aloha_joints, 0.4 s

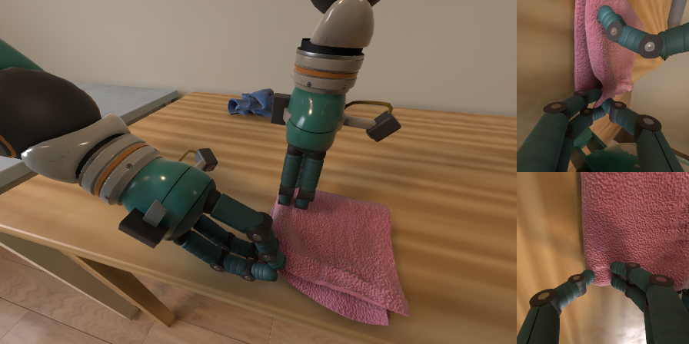R joints 104 31 -100 101 90 -61 -89, 397 17 36, 1 5 -100, -100 1 -1, 20, tips 0 -19 146, 12 17 146, -12 18 147. L joints 79 66 -107 129 -125 3 1, 282 34 36, -1 -82 -57, 0 -57 82, 0, tips 0 6 146, 12 -9 148, -12 -2 146. Torso joints 469. Base. Head 14 39. Camera 190 21 230, 75 19 -63, 25 -97 0
[1.372, 1.154, -1.868, 2.256, -2.186, 0.050, 0.023, 0.00, 0.000, 0.006, 0.146, 0.012, -0.009, 0.148, -0.012, -0.002, 0.146, 1.810, 0.548, -1.739, 1.760, 1.566, -1.060, -1.561, 0.16, 0.000, -0.019, 0.146, 0.012, 0.017, 0.146, -0.012, 0.018, 0.147, 0.469, 0.000, 0.000, 0.000, 0.249, 0.681]

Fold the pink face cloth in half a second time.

[1.383, 1.153, -1.877, 2.253, -2.181, 0.044, 0.024, 0.00, 0.000, -0.002, 0.142, 0.012, 0.000, 0.144, -0.012, 0.000, 0.145, 1.807, 0.545, -1.739, 1.750, 1.568, -1.060, -1.569, 0.16, 0.000, -0.020, 0.146, 0.012, 0.018, 0.147, -0.012, 0.019, 0.147, 0.469, 0.000, 0.000, 0.000, 0.248, 0.680]
